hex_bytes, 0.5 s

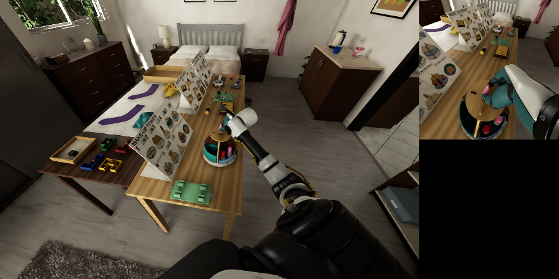R 56 537 630, -50 86 11, 19 -1 98, 7, tips 17 30 124, 16 58 125, 7 45 63, -10 43 56, -22 42 51. Base. Head -34 43. Camera 744, -1 70 71, 100 1 0

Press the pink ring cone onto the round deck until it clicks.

7F87FE81F800800800FFF7E16398C27B19A38DD800800800800800800800800800800800800800800
